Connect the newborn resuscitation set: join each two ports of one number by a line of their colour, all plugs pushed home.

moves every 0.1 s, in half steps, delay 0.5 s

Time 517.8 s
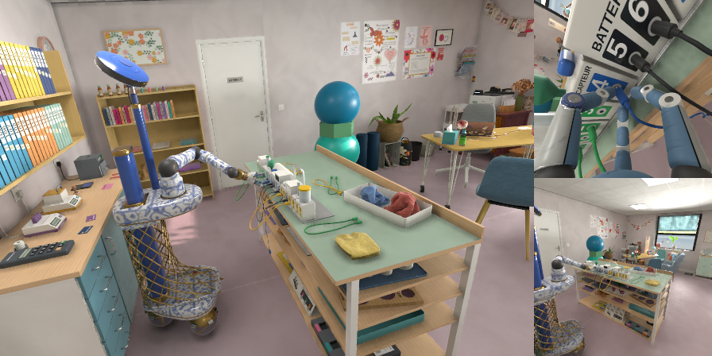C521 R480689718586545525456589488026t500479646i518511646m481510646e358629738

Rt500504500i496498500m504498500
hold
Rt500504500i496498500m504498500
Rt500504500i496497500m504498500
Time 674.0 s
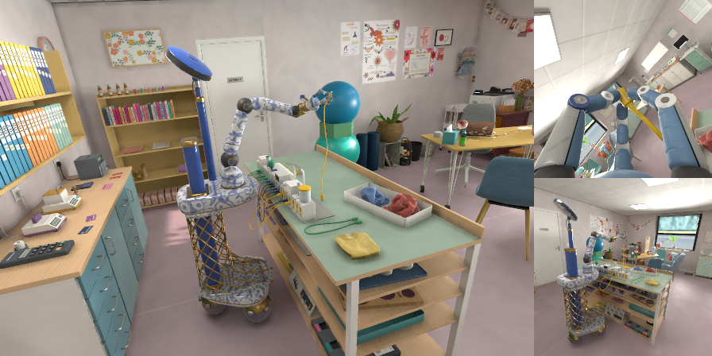C521 R580543668569463438519592465014t500487645i515507646m486506646e461549687

R493396507478492489500
R495398507480492489500
R497402509482492489500i490498496
R497420507484494490500
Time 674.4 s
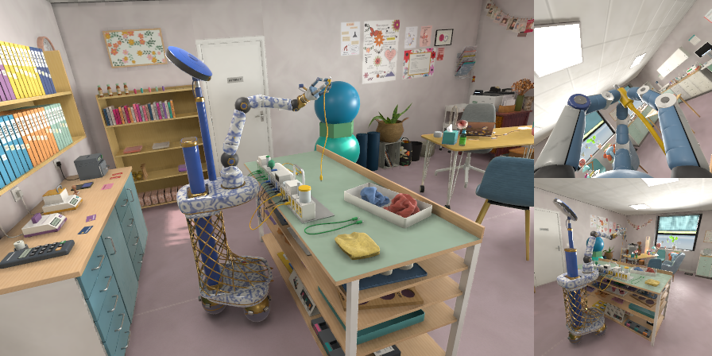C521 R580523670569449448527584454014t500487645i515507646m486506646e458547685

R496444503489496494500
R498470502493496497500i491498496m509500497
hold
R500500500
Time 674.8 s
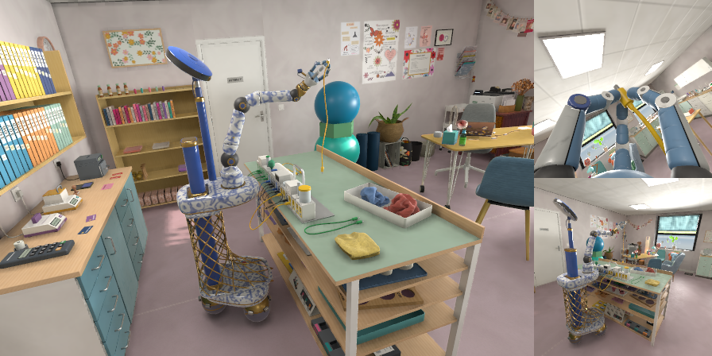C521 R579500672567437461537574444014t500487645i515507646m486506646e457547684

Rm510499496
Ri490498496
hold
Ri491498496m509499496
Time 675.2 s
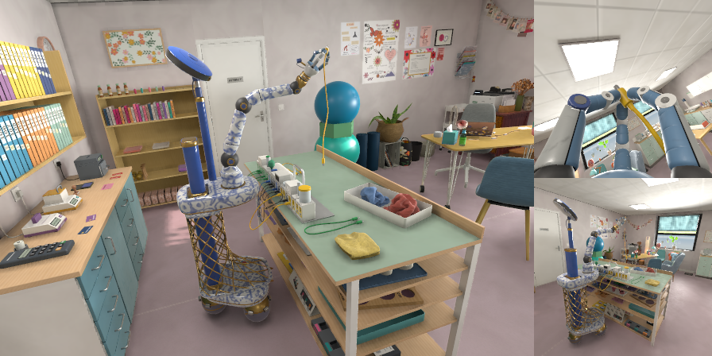C521 R579487673565431469542567439014t500487645i514507646m486507646e459548684

Rt500499500
hold
hold
Rt500502499i493497497m508497497
